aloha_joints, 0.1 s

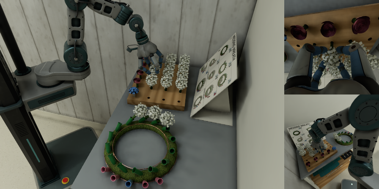R joints 33 -16 4 122 13 36 -22, 546 -265 109, 23 -27 -94, 97 -5 25, 45, tips 0 -31 157, 33 0 157, 0 33 157, -34 0 157. Torso joints 584. Base. Camera -19 -1117 796, 38 66 -65, 86 -51 -2
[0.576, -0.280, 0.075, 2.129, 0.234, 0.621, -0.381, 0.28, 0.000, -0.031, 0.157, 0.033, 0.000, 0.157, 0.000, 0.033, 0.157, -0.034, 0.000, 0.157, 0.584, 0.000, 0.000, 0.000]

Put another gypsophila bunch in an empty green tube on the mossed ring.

[0.588, -0.274, 0.004, 2.087, 0.220, 0.739, -0.413, 0.19, 0.000, -0.018, 0.151, 0.011, 0.000, 0.148, 0.000, 0.011, 0.147, -0.014, 0.000, 0.148, 0.584, 0.000, 0.000, 0.000]
